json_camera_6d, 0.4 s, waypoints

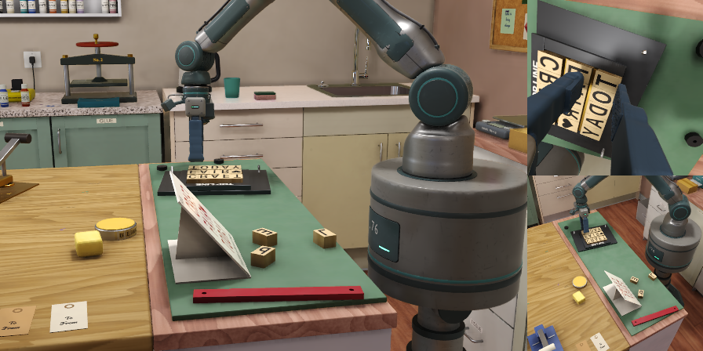R -167 -46 1667, 1 100 9, -7 -9 99, 44. Base. Camera 429, 0 -97 -24
{"arm": {"position": [-0.167, -0.046, 1.667], "rotation": [-0.997, 0.013, -0.073, -0.074, -0.092, 0.993], "gripper": 0.044}, "base": [0.000, 0.000, 0.000]}

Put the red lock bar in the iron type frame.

{"arm": {"position": [-0.134, -0.029, 1.562], "rotation": [-0.865, 0.118, -0.488, -0.499, -0.098, 0.861], "gripper": 0.035}, "base": [0.000, 0.000, 0.000]}
